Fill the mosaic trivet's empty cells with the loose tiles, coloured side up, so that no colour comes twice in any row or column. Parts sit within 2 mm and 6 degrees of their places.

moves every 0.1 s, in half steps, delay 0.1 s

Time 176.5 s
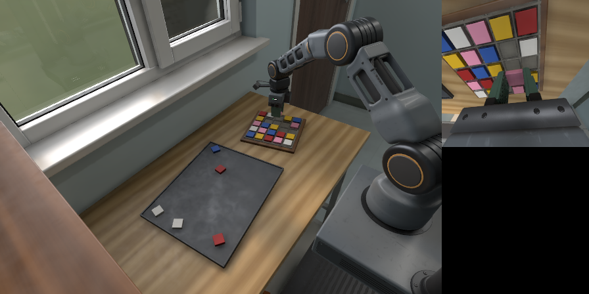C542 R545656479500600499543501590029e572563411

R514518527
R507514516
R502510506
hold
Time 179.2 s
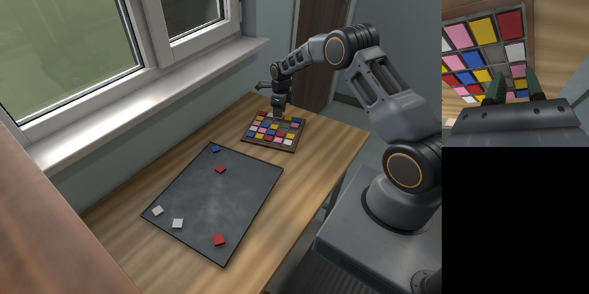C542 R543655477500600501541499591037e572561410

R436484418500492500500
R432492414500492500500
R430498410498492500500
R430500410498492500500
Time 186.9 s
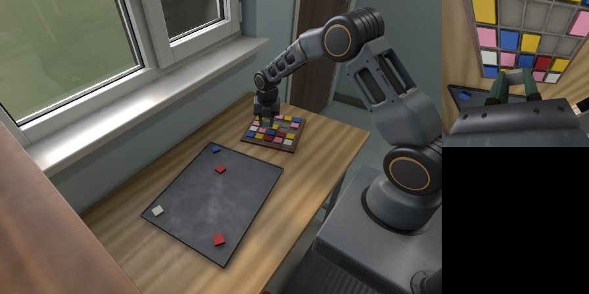C542 R534654462500600499597500476029e567554402

R552510567500532500500
R544514553502526500500
R533518542502520498500
R520518527500514498500
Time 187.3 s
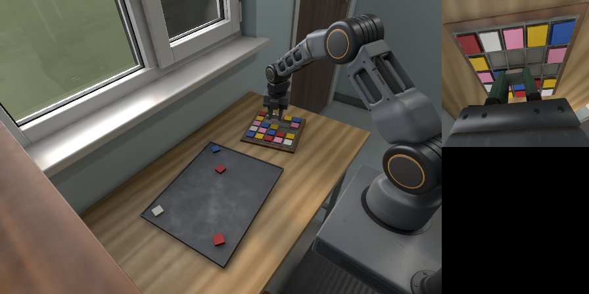C542 R543657473500600500591500459029e571559408

R511518513500508500500
hold
hold
hold
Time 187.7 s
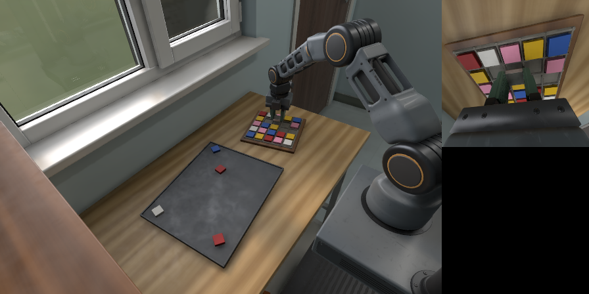C542 R543659474500600500590500457029e571561410

hold
R498510500
R498520498
R498524498
R498518498
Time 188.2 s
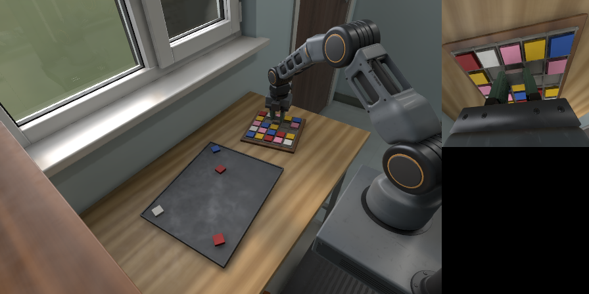C542 R543662473500600500590500457029e571563411

R500512500
R500506500
hold
R500500500502500500510
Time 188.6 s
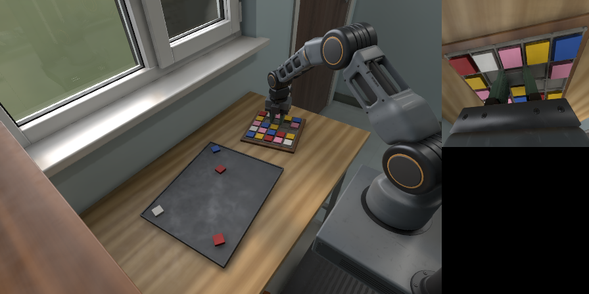C542 R543664473500600500590500457029e570564411

R500500500502500500508
R500500500
hold
hold
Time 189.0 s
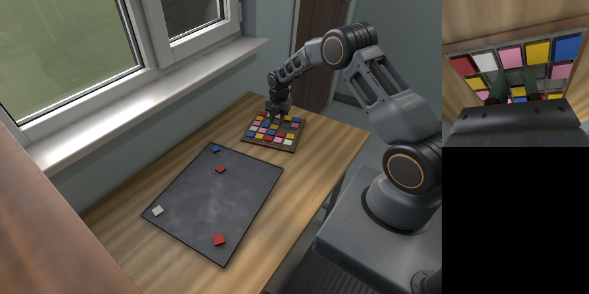C542 R543664473500600501590501457037e570564411

hold
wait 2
R500490500
R498478498500498500500
R489462491500490500500
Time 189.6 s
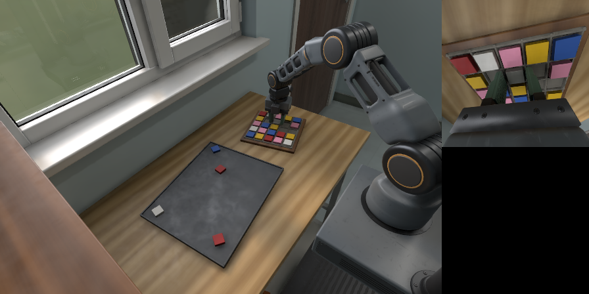C542 R543661473500600501591500458037e571562410

R479454479498480500500
R461456460500472500500
R444468444500466500500
R434484434500464500500
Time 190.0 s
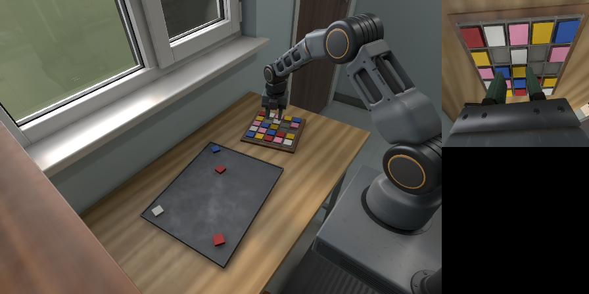C542 R535654466500600501597500475037e568556404

R431494432498464500500
R433498430498464500500
R433498430500464500500
R431500430500462500500
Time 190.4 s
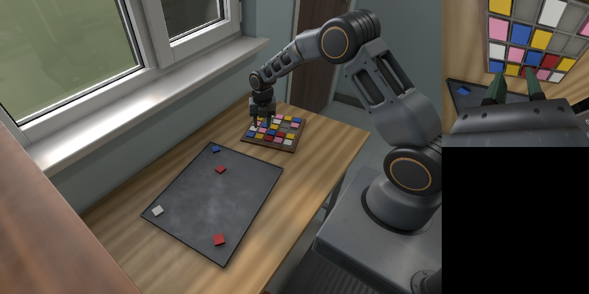C542 R521653451500600500600500501037e562553397

R431500430500462500500
R431500430500464500500
R431500430498464500500
R431500430498464500500
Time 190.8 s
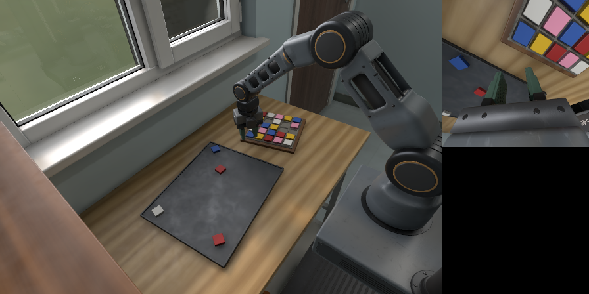C542 R507653437500600500596500528037e555552390

R431502432500464500500
R431504430500462500500
R433508432498462500500
R438512436498466502500
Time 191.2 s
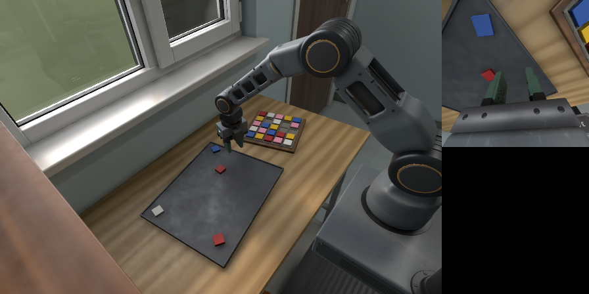C542 R492654422501600500585499553037e548554383

R444518442500470502500
R453524453500474500500
R466528466500478500500
R481524481498486502500
